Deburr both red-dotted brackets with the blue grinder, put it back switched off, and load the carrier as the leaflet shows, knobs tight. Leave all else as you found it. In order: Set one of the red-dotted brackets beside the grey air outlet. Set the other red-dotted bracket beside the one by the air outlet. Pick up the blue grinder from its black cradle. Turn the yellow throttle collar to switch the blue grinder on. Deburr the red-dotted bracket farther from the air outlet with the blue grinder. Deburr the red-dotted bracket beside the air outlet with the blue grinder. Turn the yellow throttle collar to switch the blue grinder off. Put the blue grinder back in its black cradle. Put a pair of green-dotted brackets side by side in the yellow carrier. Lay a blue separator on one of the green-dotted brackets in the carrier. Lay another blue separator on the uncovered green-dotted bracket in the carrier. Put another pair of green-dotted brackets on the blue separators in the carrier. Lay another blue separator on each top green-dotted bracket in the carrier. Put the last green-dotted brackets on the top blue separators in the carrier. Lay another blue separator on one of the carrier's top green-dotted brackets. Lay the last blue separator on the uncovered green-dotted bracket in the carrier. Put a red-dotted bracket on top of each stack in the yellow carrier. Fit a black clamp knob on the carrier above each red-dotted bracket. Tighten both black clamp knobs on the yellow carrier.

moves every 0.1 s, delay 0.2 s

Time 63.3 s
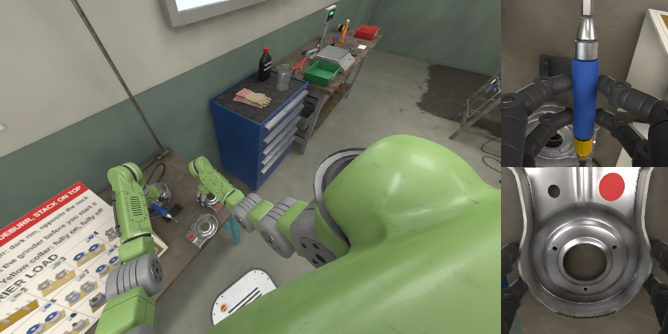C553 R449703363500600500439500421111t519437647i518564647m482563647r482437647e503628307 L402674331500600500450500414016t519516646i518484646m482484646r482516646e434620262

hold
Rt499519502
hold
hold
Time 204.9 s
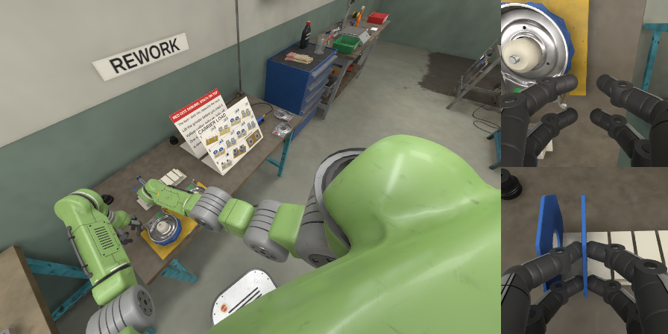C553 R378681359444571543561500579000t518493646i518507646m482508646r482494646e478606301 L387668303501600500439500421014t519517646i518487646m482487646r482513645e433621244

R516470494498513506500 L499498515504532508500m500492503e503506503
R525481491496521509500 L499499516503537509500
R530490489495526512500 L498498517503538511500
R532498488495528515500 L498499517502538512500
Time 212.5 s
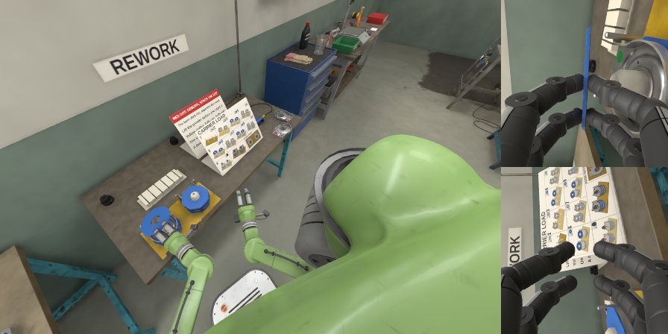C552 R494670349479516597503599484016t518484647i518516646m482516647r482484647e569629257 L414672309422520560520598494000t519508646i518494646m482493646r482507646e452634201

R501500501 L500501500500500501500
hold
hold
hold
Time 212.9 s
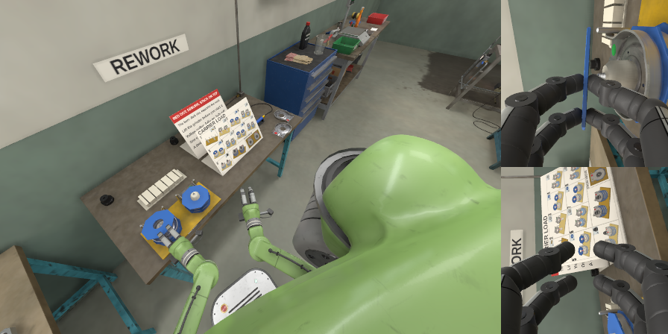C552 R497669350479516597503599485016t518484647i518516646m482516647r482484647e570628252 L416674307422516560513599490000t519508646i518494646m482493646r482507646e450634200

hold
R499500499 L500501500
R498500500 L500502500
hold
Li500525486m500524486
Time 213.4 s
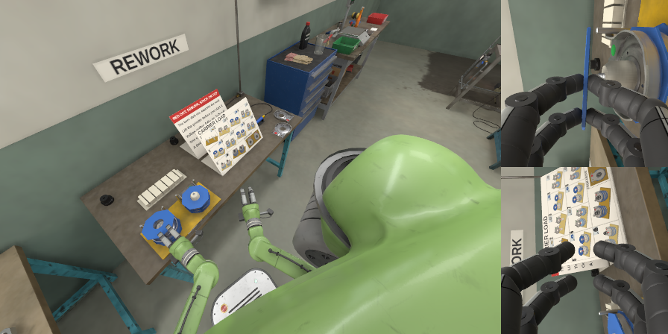C552 R497669350479515597503599485016t518484647i518516646m482516647r482484647e570628253 L416675307422517560513599490000t519508646i518494646m482493646r482507646e450634200

hold
hold
L499509500501500501500
L499519501502500503500
L499523501
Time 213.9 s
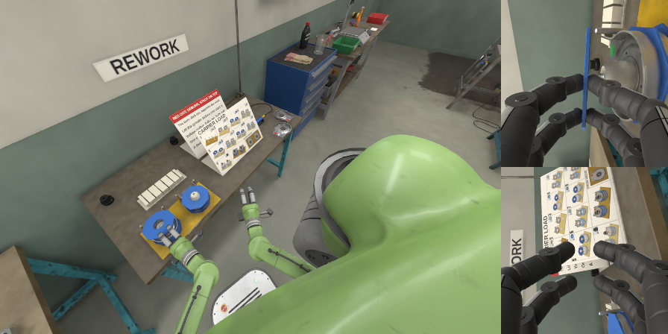C552 R497669350479516597503599485016t518484647i518516646m482516647r482484647e570628253 L416675307422516560513599490000t519508646i518494646m482493646r482507646e451635201

L500520501
L500512500
L500504499
hold
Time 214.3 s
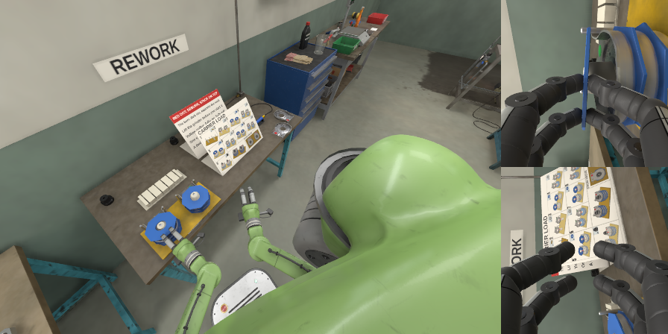C552 R497669350479516597503599485016t518484647i518516646m482516647r482484647e570628253 L416683308422513561510599492000t519508646i518494646m482493646r482507646e451637204

hold
hold
hold
hold
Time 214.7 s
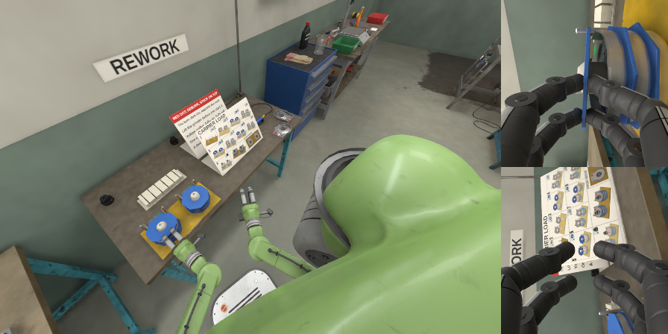C552 R497669350479516597503599485016t518484647i518516646m482516647r482484647e570628253 L416684307422514561510599491000t519508646i518494646m482493646r482507646e451637204

L500499500
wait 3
Lt500491496i500513494m500513494r500486494
Lt500499500i500501500m500501500r500499500
Lt500501500i500499500m500499500r500501500
Lt500502500i500499500m500499500r500501500
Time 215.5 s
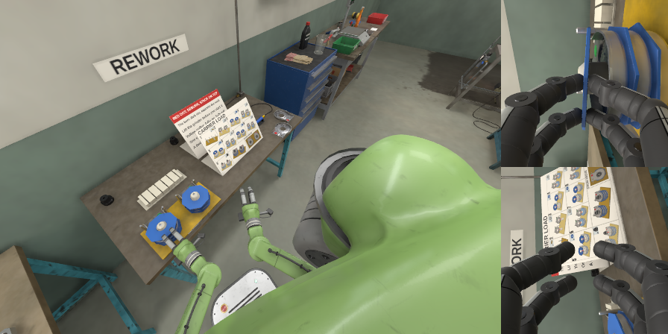C552 R497669350479516597503599485016t518484647i518516646m482516647r482484647e570628253 L416684307422514561510599491000t519508646i518493647m482492646r482508647e451637204

Lt500502499i500499499m500499499r500501499
Lt500502499i500498499m500498499r500502499
Lt500506500i500493499m500494500r500507499
Lt500504501i500493500r500507500
Lt500503501r500505501
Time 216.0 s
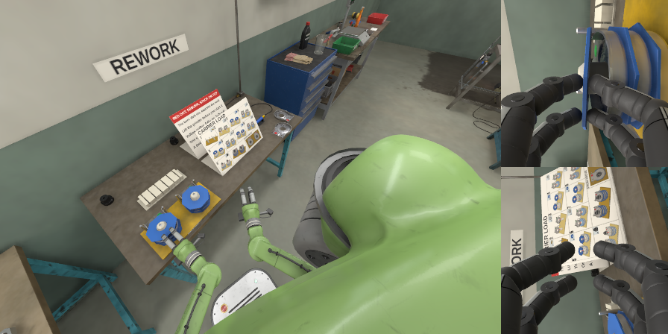C552 R497669350479516597503599485016t518484647i518516646m482516647r482484647e570628253 L416684307422513561510599492006t519512646i518490646m482490646r482511646e451637204

Lm500498500r500504501
Lr500504501
L501501499m500499500r500504501
L504502497
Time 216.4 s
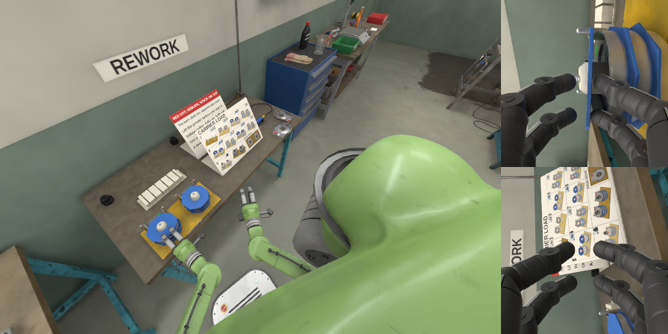C552 R497669350479515597503599485016t518484647i518516646m482516647r482484647e569628253 L416683308422513561510599492015t519515647i518484647m482485646r482514646e451637204

L507503494r500504502
L511501490t500501500
L516495487r500500501
L518488486r500498499
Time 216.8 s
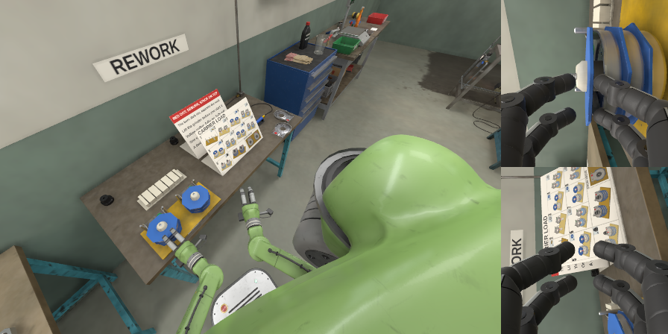C552 R497669350479516597503599485016t518484647i518516646m482516647r482484647e570628252 L419684305422514561510599491016t519516647i518484647m482484646r482518647e450637203

L516483488
L511485491
L505492496
hold
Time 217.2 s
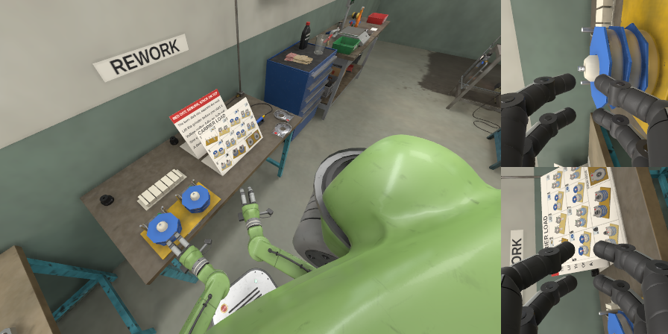C552 R497669350479515597503599485016t518484647i518516646m482516647r482484647e570628253 L425679300422514561511599491016t519516647i518484647m482484646r482516647e447635201

hold
hold
B500499500
B502496500
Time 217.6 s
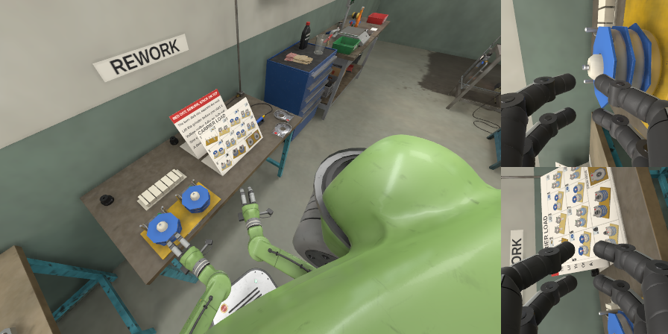C552 R497669350479516597503599485016t518484647i518516646m482516647r482484647e570628253 L426678300422514561510599491016t519516647i518484647m482484646r482516646e446634200

B504490500
B506485500
B508479500
B511474500
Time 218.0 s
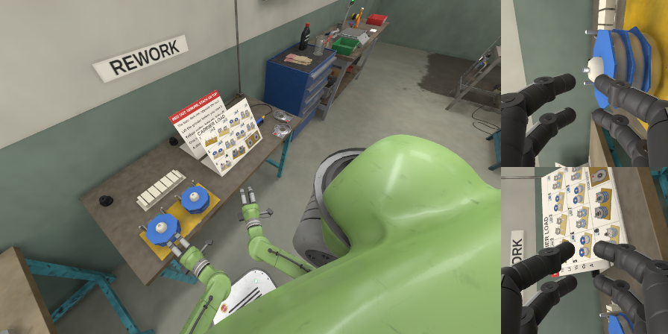C552 R497669350480515597503599485016t518484647i518516646m482516647r482484647e571628254 L426678300422513561511599492017t519516647i518484647m482484646r482516646e447635201

B513469500
B515465500
B516461500
B518457500
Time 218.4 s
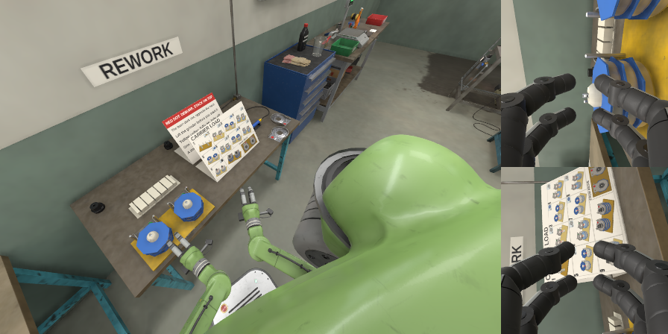C552 R497669350479515597503599485016t518484647i518516646m482516647r482484647e570628253 L426678300422513561510599492017t519516647i518484647m482484646r482516646e446635200

B519452500
B521448500
B523445500
B524442500
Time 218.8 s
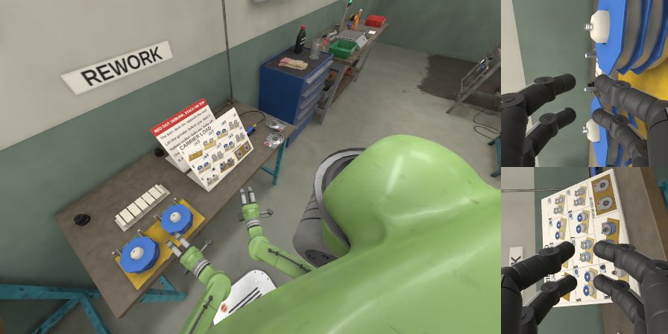C552 R497669350479515597503599485016t518484647i518516646m482516647r482484647e570628253 L426678300422513561511599492017t519516647i518484647m482484646r482516646e447635201

B525439500
B526436500
B527434500
B528433500
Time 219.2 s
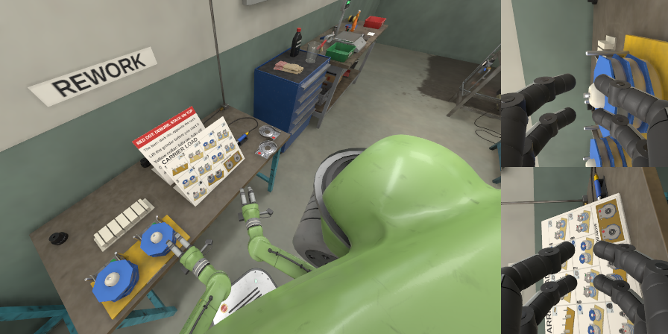C552 R497669350479515597503599485016t518484647i518516646m482516647r482484647e568628250 L426678300422513561510599492017t519516647i518484647m482484646r482516646e444634197

B528432500
B528431499
B528430499
B529430500
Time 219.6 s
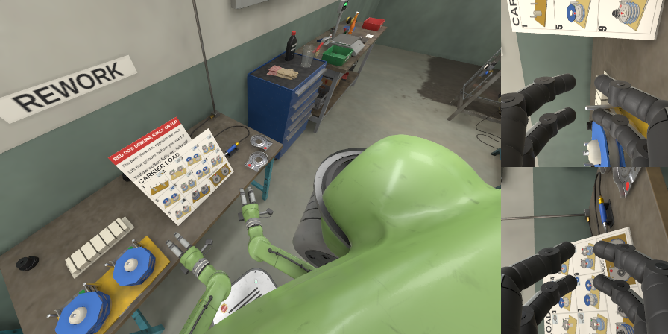C552 R497669350479516597503599485016t518484647i518516646m482516647r482484647e567628249 L426678300422513561510599492017t519516647i518484647m482484646r482516646e444634197

B529430500
B528431500
B528433500
B527435500
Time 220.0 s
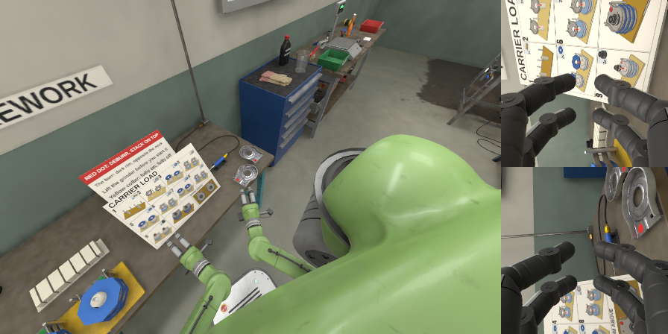C552 R497669350479516597503599485016t518484647i518516646m482516647r482484647e570628252 L426678300422513561510599491017t519516647i518484647m482484646r482516646e446634200

B526436500
B525439500
B524442500
B523444500
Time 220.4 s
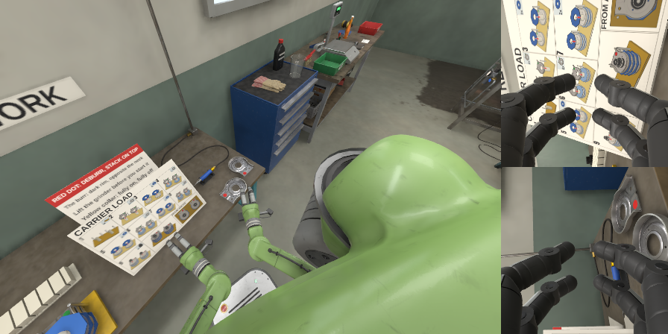C552 R497669350479516597503599485016t518484647i518516646m482516647r482484647e569628252 L426678300422513561510599491017t519516647i518484647m482484646r482516646e446634200

B522447500
B520451500
B518455500
B517459500
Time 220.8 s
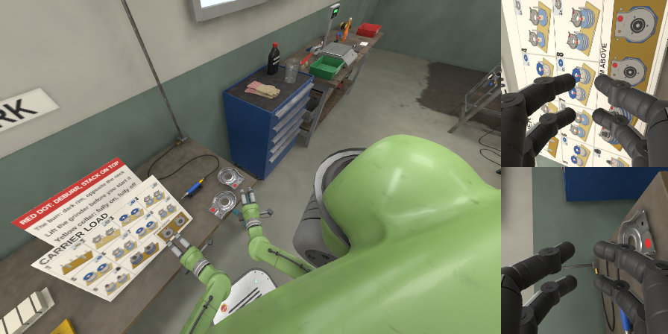C553 R496670349479516597503599485016t518484647i518516646m482516647r482484647e569628252 L426678300422513561510599491017t519516647i518484647m482484646r482516646e446634199

B515464500
B513469500
B511474500
B509479500
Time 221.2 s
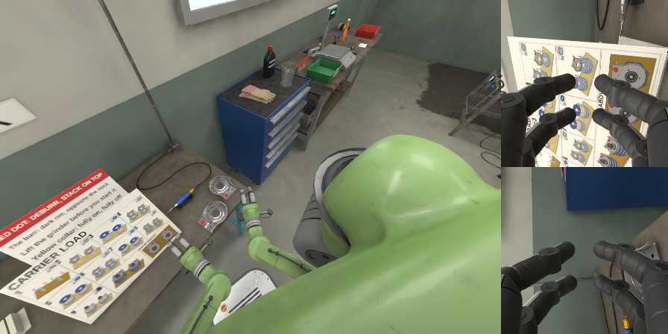C553 R496670349479516597503599485016t518484647i518516646m482516647r482484647e568628250 L426678300422513561510599491017t519516647i518484647m482484646r482516646e445634198

B506484500
B504489500
B502494500
hold
